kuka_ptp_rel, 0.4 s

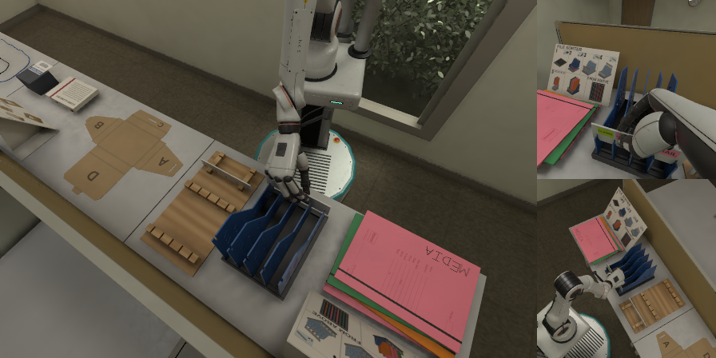R joints 6 19 145 143 41 -141, 554 62 142, 23 46 -86, 95 -31 9, 0, tips 21 56 176, 33 77 178, 10 76 178, -15 61 79, -31 60 72. Torso joints 564. Base. Camera 929 84 874, -47 -17 -86, -25 97 -5

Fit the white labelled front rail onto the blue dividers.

PTP_REL {A1 -0.04, A2 1.90, A3 -0.28, A4 0.54, A5 1.70, A6 -1.67}
SET_middle({middle_x -1.0, middle_y 0.2, middle_z -0.1})
